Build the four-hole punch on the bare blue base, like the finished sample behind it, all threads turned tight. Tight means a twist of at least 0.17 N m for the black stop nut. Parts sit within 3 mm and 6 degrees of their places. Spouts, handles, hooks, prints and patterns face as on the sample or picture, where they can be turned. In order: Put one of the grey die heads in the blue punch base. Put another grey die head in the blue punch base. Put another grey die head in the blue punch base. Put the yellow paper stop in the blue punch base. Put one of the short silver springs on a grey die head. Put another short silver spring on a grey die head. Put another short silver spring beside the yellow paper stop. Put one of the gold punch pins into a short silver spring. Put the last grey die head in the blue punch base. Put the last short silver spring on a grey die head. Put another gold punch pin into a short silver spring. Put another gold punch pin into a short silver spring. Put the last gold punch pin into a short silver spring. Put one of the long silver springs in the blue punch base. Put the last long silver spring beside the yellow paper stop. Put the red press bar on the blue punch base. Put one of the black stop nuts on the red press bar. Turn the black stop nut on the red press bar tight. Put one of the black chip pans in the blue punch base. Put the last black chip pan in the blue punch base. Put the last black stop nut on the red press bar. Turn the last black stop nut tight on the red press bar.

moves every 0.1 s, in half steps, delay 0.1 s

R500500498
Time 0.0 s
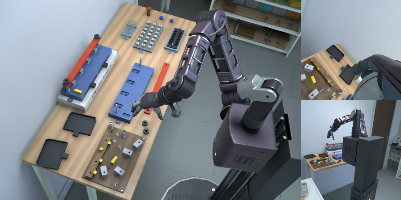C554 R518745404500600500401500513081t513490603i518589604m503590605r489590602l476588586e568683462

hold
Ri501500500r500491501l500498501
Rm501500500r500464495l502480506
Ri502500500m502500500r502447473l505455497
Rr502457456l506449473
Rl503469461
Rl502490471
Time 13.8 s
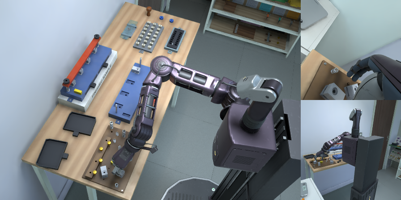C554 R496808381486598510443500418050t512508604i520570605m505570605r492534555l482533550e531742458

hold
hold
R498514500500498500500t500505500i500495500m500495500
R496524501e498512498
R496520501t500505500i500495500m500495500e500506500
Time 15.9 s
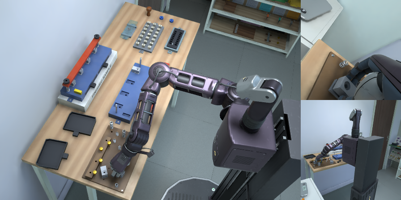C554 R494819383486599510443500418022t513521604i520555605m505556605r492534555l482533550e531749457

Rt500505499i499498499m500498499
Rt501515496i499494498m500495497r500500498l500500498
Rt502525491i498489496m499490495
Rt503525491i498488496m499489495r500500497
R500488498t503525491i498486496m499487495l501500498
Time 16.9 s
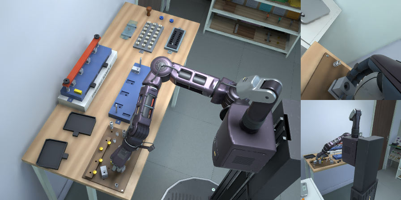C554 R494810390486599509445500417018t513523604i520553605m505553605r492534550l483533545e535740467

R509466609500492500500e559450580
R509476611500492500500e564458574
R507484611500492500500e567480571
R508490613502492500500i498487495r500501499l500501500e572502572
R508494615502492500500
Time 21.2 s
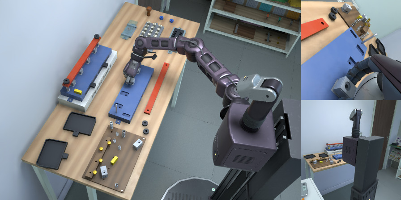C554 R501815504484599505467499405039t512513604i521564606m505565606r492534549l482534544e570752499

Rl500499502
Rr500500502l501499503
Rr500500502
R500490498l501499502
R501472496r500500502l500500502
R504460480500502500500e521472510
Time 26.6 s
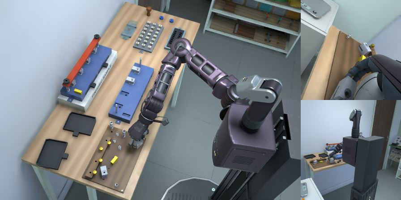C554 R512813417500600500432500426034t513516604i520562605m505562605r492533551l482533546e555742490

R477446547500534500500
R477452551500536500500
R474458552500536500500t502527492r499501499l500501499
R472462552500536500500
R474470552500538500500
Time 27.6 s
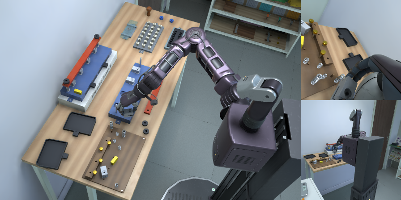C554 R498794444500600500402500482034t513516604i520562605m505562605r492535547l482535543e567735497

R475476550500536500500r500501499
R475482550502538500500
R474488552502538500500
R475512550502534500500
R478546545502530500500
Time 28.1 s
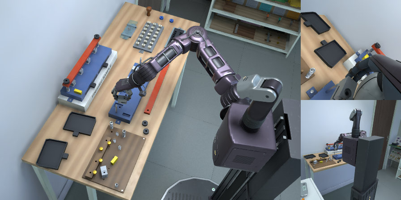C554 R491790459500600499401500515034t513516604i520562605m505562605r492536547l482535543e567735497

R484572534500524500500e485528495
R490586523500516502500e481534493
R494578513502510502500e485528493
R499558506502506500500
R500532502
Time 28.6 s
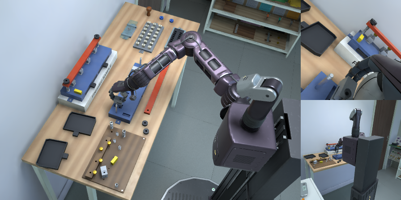C554 R487808466500600500405500531034t513516604i520562605m505562605r492536547l482535543e562742495

hold
hold
hold
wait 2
R503502496498500502500t501527492m500488496
R503506496
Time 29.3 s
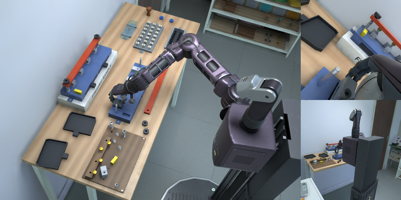C554 R487811466500600500405500532034t513516604i520562605m505562605r492536547l482535543e562743495

R500508498
R500508498
R500506498
R503506496
R502508498
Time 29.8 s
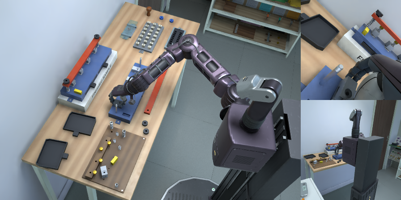C554 R487814466500600499405500532034t511516604i520562605m505562605r492536547l482535543e562744495

R500508498
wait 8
Rt502517496i499492498m500492498
Rt500503500i500499500m500499500
Rt500498500i500502500m500502500
Rt500497500i500504500m500504500
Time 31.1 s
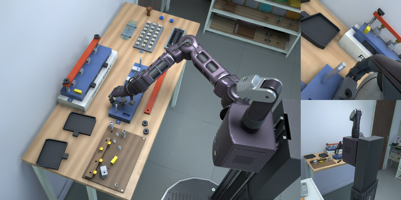C554 R487815466500600499405500532037t511514605i520563605m505564606r492536547l482535543e562745495

Rt500493500i500508500m500508500r500499501l500499501
Rt501493500i500506500m500506500l500500502
Rt501496500m500503500r500499505l500499503
Rt501500500r500499504l501497504
R503490496l501498504
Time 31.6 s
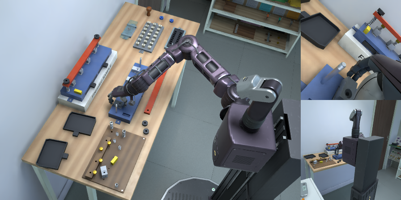C554 R487815466500600499405500532050t512507604i520570605m505570605r492534551l482534546e562745495

R503472496r500499504l500500502
R502452486r500500504l500500502
R501440460500504500500
R501442427500506500500
R499456402500508498500l500500501e448478462
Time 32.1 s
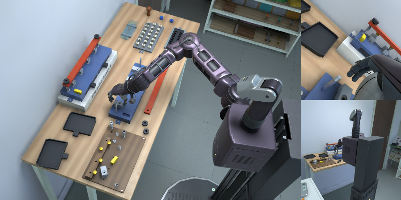C554 R487804459499600499406500534049t513508605i520570605m505570605r492534555l482533549e560741493

R502478389500510498500e434478448
R500498384502512500500e425474432
R501512382502512500500e420468415
R501516382500512500500e421460398
R503518383500512500500e427460385
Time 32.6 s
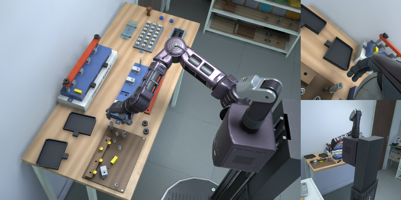C554 R487803430500600499410500543049t513508605i520570605m505570605r492534555l482533550e541733474

R502518385500512500500e438470381
R502518387500512500500e449474375
R501516391500510500500e461480377
R501512403500508500500e472496393
R503510427500506500500
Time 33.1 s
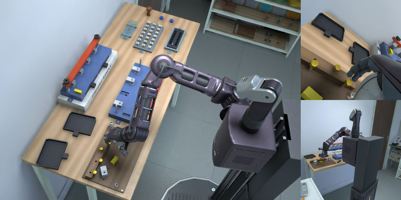C554 R487808402500600500415500552049t513508605i520570605m505570605r492534555l482533550e528727443

R504506454500504500500
R502502480
hold
R502500498500500500500
hold
Rt500504500i500497500m500496500
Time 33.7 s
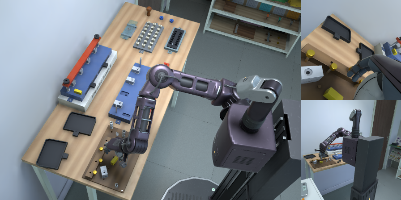C554 R488809396500600500416500554049t513508605i520570605m505570605r492534555l482533550e527729437

R502510500t500512500i500488500m500488500
R502522500t500512500m500488500
R500520500t500503500i500499500m500498500
R500508498t501511498i500495499m500495498r500500499l501500499
Rt500501500i500498500m500498500r500499500l501500500
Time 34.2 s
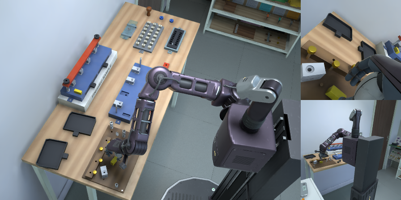C554 R487812396500600500416500554029t513519604i520561605m505560605r492534555l482533550e527732437

Rt501510498i499492499m500493499r500500499l500500499
R502500498t500499500i500499500m500499500r500500501l500500501
hold
R502516498t499496501
R502536498m500501501
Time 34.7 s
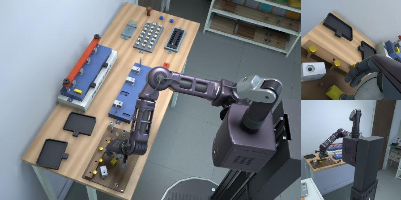C554 R488814396500600500416500554022t513523604i520557605m505556605r492534556l482533550e526733437

R500540498
R500530500
R502516500e499504494
Re499500494
hold
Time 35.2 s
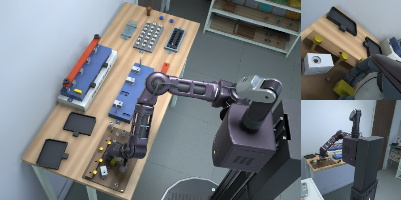C554 R488820396500600500416500554023t513521604i520557605m505557606r492534556l482533550e526737436

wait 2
Rt500505500i500496500m500494500
hold
Rt500505500i500496500m500494499
Rt500504500i500496500m500494499
Rt500504500i500496500m500494500
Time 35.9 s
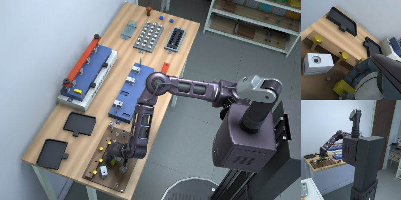C554 R488820396500600500416500554013t513526604i520553605m505551605r492534556l482533550e526737436

Rt500499500i500495500m500501500
Rt500502499i500498500m500499499
Rt501509497i500498499m500496498r500500499l500500499
Rt502517495i499495498m499492497r500500497l500500498
Rt502521492i498492496m499490495l501500498
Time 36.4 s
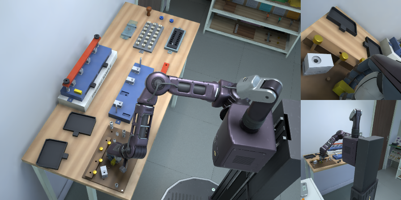C554 R488820396500600500416500554010t513527604i520550605m506549605r492534555l482533550e526737436

R500492498t502520493i498491497m499490495l501500498
R500474498t502519493r500500498l501500498
R504458503500496500500i499491497r500500498
R505458515500486500500r500500498l500500498
R507468528500476500500
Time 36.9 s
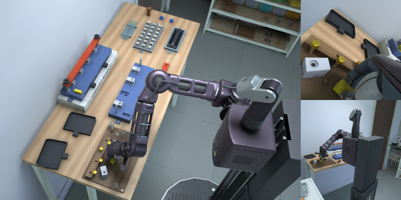C554 R488815397500600500415500552009t513528604i520550605m505549605r492534552l483533547e527732439

R508476536500468500500r500500498l500500498
R509480540500462500500e521490577
R509482542500460500500t501519493r500500498l500501498
R509482542500460500500
R509484538500462500500e533502577
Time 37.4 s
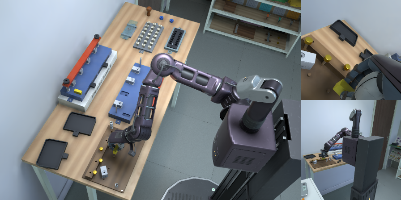C554 R489809407500600500403500523009t513528604i520550605m505549605r492534549l482533544e532728457

R510486536500462500500r500501499l500501499e537506578
R509488540500462500500e540510574
R509488542500462500500e543508569
R511492543500462500500e547516569
R509492542500462500500r499501499l500501500e546516561
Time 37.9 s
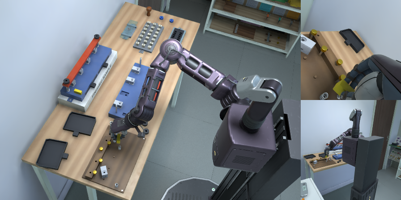C554 R491806418500600500401500489009t513528604i520550605m505549605r492534548l482534543e543730476

R509494540500462500500e545516555
R509496540500460500500e544508547
R509498540502460500500e543506542
R509498542502460500500e538510535
R511502543500462500500e537516533
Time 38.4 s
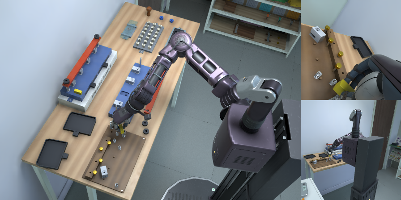C554 R493805429500600500411500455009t513528604i520550605m505549605r491535547l482535543e554733488

R508504544500462500500e535524531
R509506542500460500500e530530526
R507510538500460500500
R510514536500460500500
R509514538502460500500
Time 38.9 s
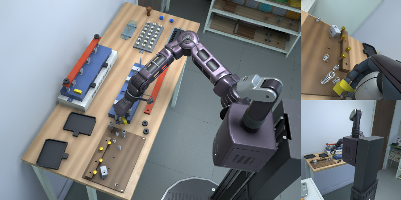C554 R495807440500600499431500428009t513528604i520550605m505549605r491535547l482535543e561740494

R509516540502458500500
R509516538500460500500
R507516538500464500500
R506512534500468502500
R506508523500474502500
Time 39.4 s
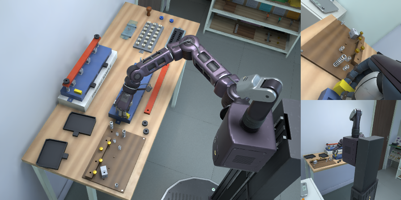C554 R497811451501600500458500409009t513528604i520550605m505549605r491535547l482535543e563747495

R506506513502484500500
R504502503502492500500
hold
hold
hold
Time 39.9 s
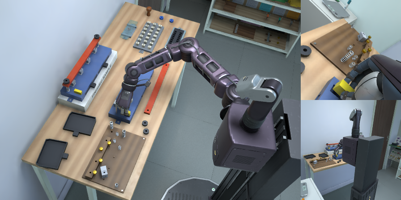C554 R498812454500600500468500405009t513528604i520550605m505549605r491535547l482535543e563749495

R500500498500498500500
R500504498498492500500
R500508498498490500500
R500510498498492500500
R500510498
R500510498
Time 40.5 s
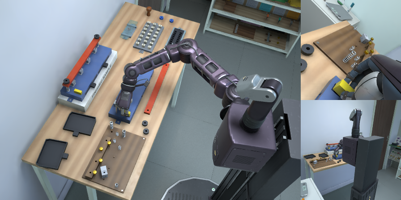C554 R498814454500600498474498403009t513528604i520550605m505549605r491535547l482535543e561751494

R502510498
R502510498
R500508498
R500504498
hold
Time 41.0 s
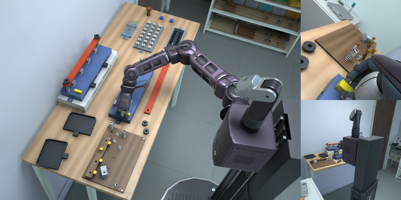C554 R497817454500600498474498403009t513528604i520550605m505549605r491535547l482535543e561752494

hold
Rt500511497i499494498m500494498r500501500
Rt500502500i500499500m500499500r500501500
Rt500498500i500502500m500502500r500499500
Rt500497500i500504500m500504500r500499500
Rt500495500i500506500m500507500r500499501l500499501
